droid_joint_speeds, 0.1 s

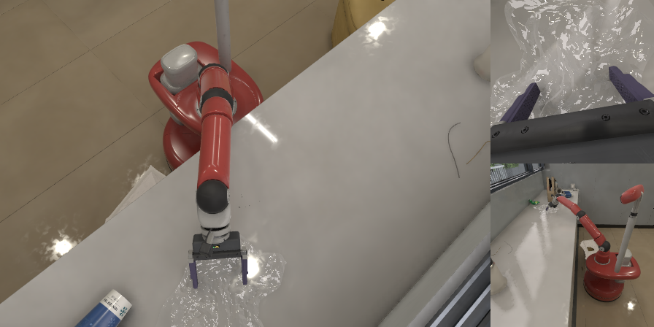R joints 33 44 -16 34 15 58 -5, 669 -481 818, 56 -43 -71, -62 -79 0, 110. Torso joints 182. Camera 875 -580 1882, -34 30 -89, 67 74 0

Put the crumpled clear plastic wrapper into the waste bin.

[-0.03, -0.04, 0.00, 0.16, 0.00, -0.12, -0.02, 0.00, 0.000]
